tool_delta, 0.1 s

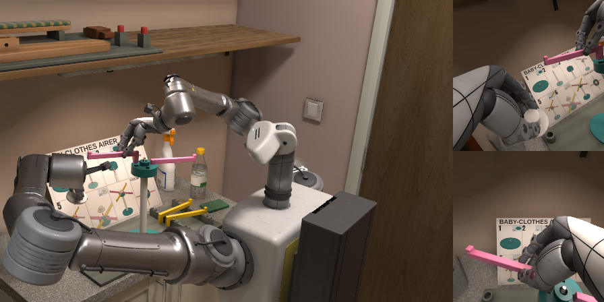R -265 579 1444, -49 84 -23, -50 -6 87, 7, tips 16 38 134, 26 60 136, 7 61 135, -11 47 60. L -351 618 1239, 8 88 46, 57 34 -75, 20, tips 15 -31 134, 26 -66 135, 7 -67 135, -11 -46 60. Base. Camera 922, 3 36 93, 100 -8 0

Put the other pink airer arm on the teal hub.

R499500501501500501493t498514495i498492497m500495498r500500500 L500500500500500500485t498480494i498511497m500507497r500500500 B500500500
